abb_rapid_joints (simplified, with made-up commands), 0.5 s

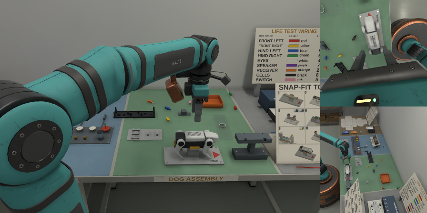R joints 20 -11 107 0 84 -128, 511 -166 195, 0 0 -100, -95 -30 0, 51. Camera -208 -238 616, 84 24 -48, 27 -96 0
MoveAbsJ [20.3,-11.4,107.3,0.0,83.6,-127.7], v10, fine, tool0;
g_MoveTo 50.6;

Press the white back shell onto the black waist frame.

MoveAbsJ [20.3,-11.3,105.4,0.0,85.6,-127.7], v40, fine, tool0;
